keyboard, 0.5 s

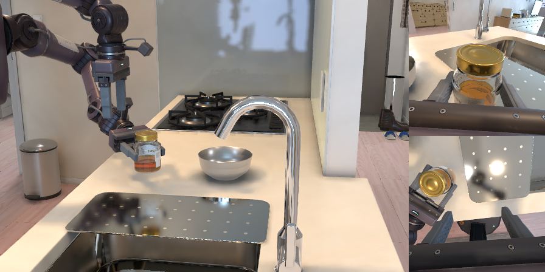R -216 265 1215, 0 100 0, -20 0 -98, 80. L -150 401 1296, 56 20 -80, -82 0 -58, 68. Camera 495, 0 26 96, 100 1 0

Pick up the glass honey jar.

R> d7 f27 s6 q2 L> a47 s85 e3 x23
